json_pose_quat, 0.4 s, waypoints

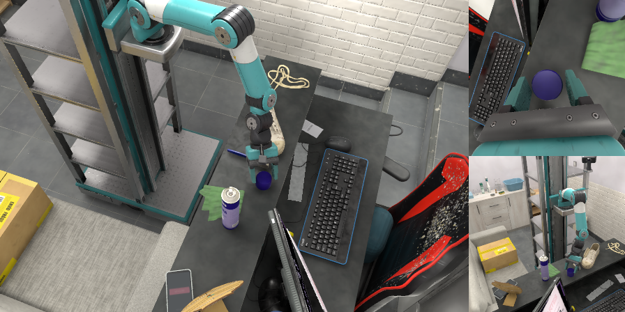R 718 -378 45, 30 -52 -80, -86 -51 0, 61. Camera 857 -1097 1277, -17 52 -84, 94 34 1
{"arm": {"position": [0.718, -0.378, 0.045], "rotation": [0.161, 0.823, -0.470, 0.277], "gripper": 0.061}}

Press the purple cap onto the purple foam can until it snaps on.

{"arm": {"position": [0.723, -0.386, 0.027], "rotation": [0.159, 0.821, -0.471, 0.281], "gripper": 0.055}}
